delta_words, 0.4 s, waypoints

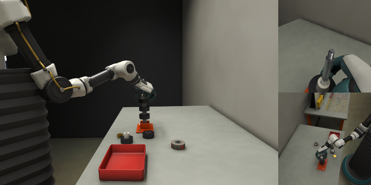R 21 177 968, -8 88 47, 99 0 17, 53, tips 15 13 125, 24 80 125, 6 81 126, -10 43 56, -22 42 50. Base. Camera 344, 0 14 99, 100 3 0

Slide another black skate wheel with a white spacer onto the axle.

R right 0 tipaway 0 open 22t500489500i500511500m500511500r500500504l500499503 B500500500
